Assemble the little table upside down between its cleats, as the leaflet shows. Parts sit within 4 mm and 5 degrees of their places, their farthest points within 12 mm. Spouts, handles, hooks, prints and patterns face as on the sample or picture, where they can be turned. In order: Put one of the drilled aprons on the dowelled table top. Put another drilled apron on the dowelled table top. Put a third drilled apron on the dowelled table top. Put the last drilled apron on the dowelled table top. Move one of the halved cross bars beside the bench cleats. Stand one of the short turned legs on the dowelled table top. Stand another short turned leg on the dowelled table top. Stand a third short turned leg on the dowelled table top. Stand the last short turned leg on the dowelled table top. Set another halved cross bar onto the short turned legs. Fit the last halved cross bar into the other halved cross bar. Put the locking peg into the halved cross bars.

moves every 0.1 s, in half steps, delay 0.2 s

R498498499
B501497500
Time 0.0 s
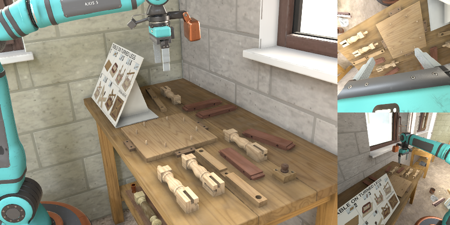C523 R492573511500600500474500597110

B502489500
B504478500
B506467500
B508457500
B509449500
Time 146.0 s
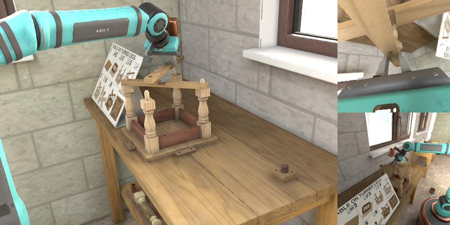C523 R498581541521577560406499534027

hold
hold
hold
R497504497501500497500
R495512498
R495520498
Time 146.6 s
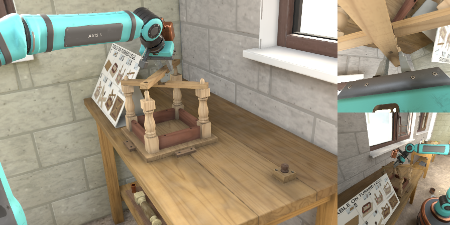C523 R495583538521577560406500533027

R497524497
R499526496
R501524496500502500500
R499522496
R499524498
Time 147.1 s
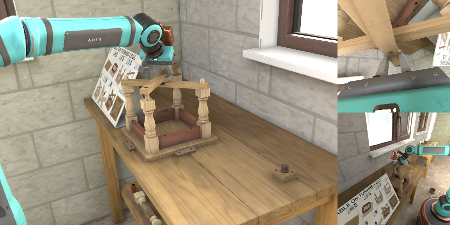C523 R494587538522577560406501533028

R500518500
hold
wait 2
R501518504
R502526506
hold
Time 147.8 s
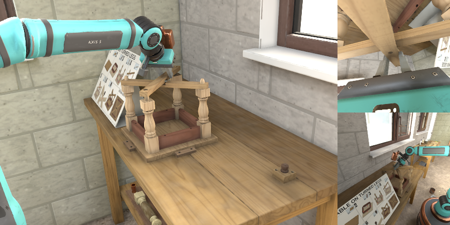C523 R494589537522577560406500534027

hold
R502526506
hold
hold
R505528509
R506528511
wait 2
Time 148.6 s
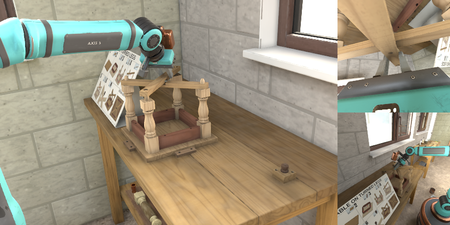C523 R495589537522576561406500534027

hold
R505528509
R506528511
R509528512
hold
R503512509
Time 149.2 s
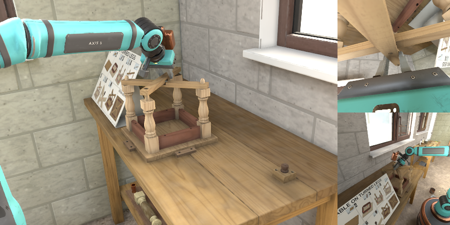C523 R495591538522577560406500534028

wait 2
R503514509
R501516510
R501522510
R501526510
R503526509
R503524508500500500500
hold
